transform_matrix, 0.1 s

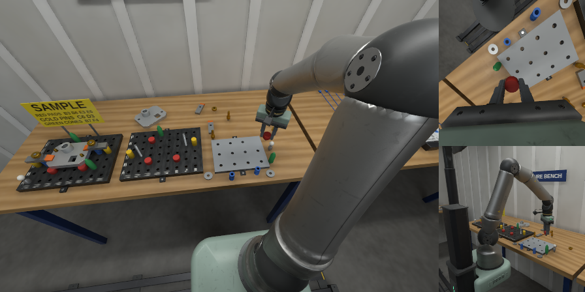R 455 -102 151, 0 0 -100, 50 87 0, 29. Base. Camera 8 141 666, 62 -7 -78, -12 -99 0
matrix: -0.865 0.501 -0.003 0.455 0.501 0.865 -0.002 -0.102 0.001 -0.003 -1.000 0.151; gripper: 0.029
base: 0.000 0.000 0.000

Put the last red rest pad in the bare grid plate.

matrix: -0.865 0.501 -0.001 0.475 0.501 0.865 0.002 -0.044 0.002 0.001 -1.000 0.148; gripper: 0.000
